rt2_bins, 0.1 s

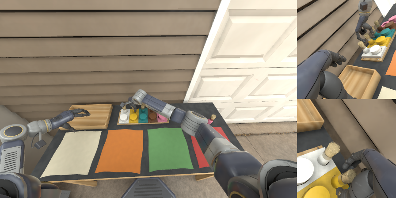R 606 96 73, 0 0 -100, 88 47 0, 44, tips 15 17 124, 23 76 125, 6 76 125, -10 40 63, -21 39 58. L 442 387 152, 32 -27 -91, -69 58 -42, 96, tips 15 12 123, 21 -106 124, 4 -106 125, -13 -107 122, -28 -104 102. Base. Camera 114 -1 673, 70 -3 -72, -4 -100 0

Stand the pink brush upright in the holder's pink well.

0 128 128 128 128 128 128 138 128 128 128 128 128 128 128 128 128 128 128 128 128 128 128 128 128 128 128 128 128 0 128 128 128 128 128 128 128 128 128 128 128 128 128 128 128 128 128 128
